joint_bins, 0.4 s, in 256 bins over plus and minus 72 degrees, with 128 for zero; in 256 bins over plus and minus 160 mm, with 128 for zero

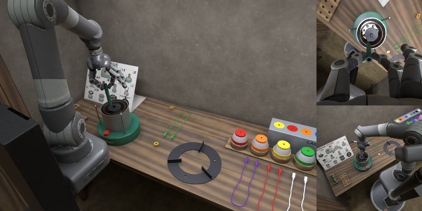R joints -32 4 -4 120 -20 65 56, 433 193 1143, 3 -2 -100, 72 -70 4, 11, tips 0 -19 175, 30 95 176, 0 15 177, -30 95 176. Torso joints 834. Base. Camera -260 -678 1764, 64 50 -58, 57 -82 -8

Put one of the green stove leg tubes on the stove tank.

136 118 122 138 127 126 114 0 128 128 128 128 128 128 128 128 128 128 128 128 128 128 128 128
